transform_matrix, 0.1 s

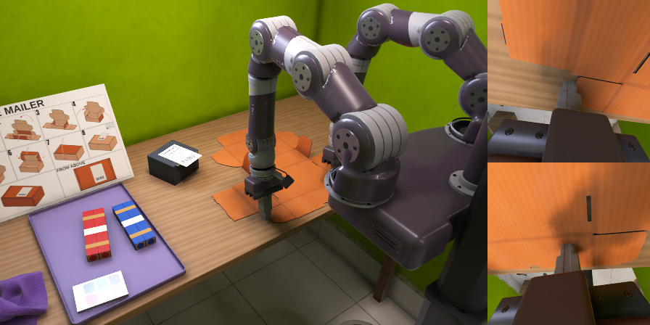R 349 -79 17, -21 13 -97, 0 -99 -14, 0. L 349 187 15, -19 0 -98, 1 -100 -1, 0. Base. Camera -356 729 790, 69 -46 -56, -54 -84 2
right matrix: 0.978 0.002 -0.208 0.349 0.030 -0.991 0.132 -0.079 -0.206 -0.136 -0.969 0.017; gripper: 0.000
left matrix: 0.981 0.007 -0.194 0.349 0.008 -1.000 0.005 0.187 -0.194 -0.006 -0.981 0.015; gripper: 0.000
base: 0.000 0.000 0.000

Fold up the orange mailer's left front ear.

right matrix: 0.977 0.001 -0.215 0.348 0.030 -0.991 0.133 -0.079 -0.213 -0.136 -0.968 0.009
left matrix: 0.979 0.006 -0.204 0.349 0.003 -1.000 -0.017 0.183 -0.204 0.016 -0.979 0.019; gripper: 0.005
